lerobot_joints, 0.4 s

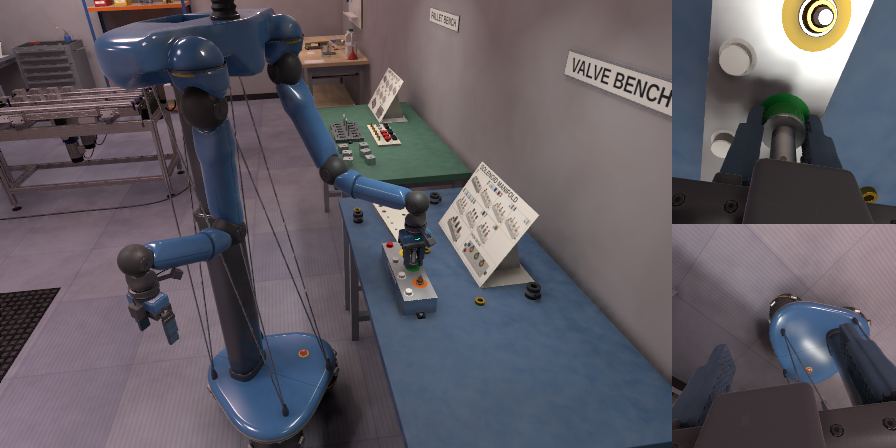R joints 97 -7 120 0 -113 0, 43 -514 152, 0 0 -100, -99 12 0, 94. L joints -15 24 67 0 -91 139, 565 87 81, 0 0 -100, 83 55 0, 35. Torso joints 845. Base. Camera 798 -1105 959, -33 79 -52, 93 37 -3
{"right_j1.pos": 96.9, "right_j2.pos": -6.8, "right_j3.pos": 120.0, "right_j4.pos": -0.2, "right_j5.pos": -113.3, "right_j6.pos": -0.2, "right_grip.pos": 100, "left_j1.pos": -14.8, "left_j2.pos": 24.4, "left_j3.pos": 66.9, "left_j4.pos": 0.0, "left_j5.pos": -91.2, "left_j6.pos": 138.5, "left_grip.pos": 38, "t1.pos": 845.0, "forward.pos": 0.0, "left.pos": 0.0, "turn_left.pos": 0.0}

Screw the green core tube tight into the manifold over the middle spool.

{"right_j1.pos": 96.8, "right_j2.pos": -6.8, "right_j3.pos": 120.1, "right_j4.pos": -0.2, "right_j5.pos": -113.4, "right_j6.pos": 0.0, "right_grip.pos": 100, "left_j1.pos": -14.7, "left_j2.pos": 24.4, "left_j3.pos": 66.6, "left_j4.pos": 0.2, "left_j5.pos": -90.9, "left_j6.pos": 90.3, "left_grip.pos": 27, "t1.pos": 844.7, "forward.pos": 0.1, "left.pos": 0.0, "turn_left.pos": 0.0}
